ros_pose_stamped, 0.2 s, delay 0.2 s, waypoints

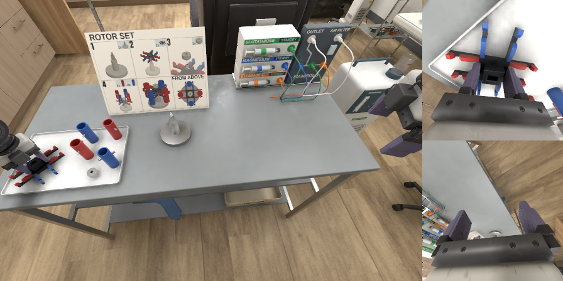R 454 -363 291, 1 1 -100, -96 27 -1, 94. L 537 581 31, 0 0 -100, 77 -63 0, 47. Base. Camera 232 -2 585, 57 -1 -82, -2 -100 0
right_pose: {position: {x: 0.4544, y: -0.3625, z: 0.2906}, orientation: {x: -0.606, y: 0.795, z: 0.000, w: 0.009}}
right_gripper: {position: 0.0940}
left_pose: {position: {x: 0.5373, y: 0.5813, z: 0.0313}, orientation: {x: -0.904, y: -0.427, z: -0.001, w: 0.000}}
left_gripper: {position: 0.0467}
base: {forward: 0.0000, left: 0.0000, turn_left: 0.000}

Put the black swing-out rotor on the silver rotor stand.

right_pose: {position: {x: 0.4544, y: -0.3625, z: 0.2907}, orientation: {x: -0.606, y: 0.795, z: 0.000, w: 0.009}}
left_pose: {position: {x: 0.5372, y: 0.5815, z: 0.0316}, orientation: {x: -0.902, y: -0.431, z: -0.001, w: 0.000}}
left_gripper: {position: 0.0257}
base: {forward: 0.0000, left: 0.0001, turn_left: 0.000}
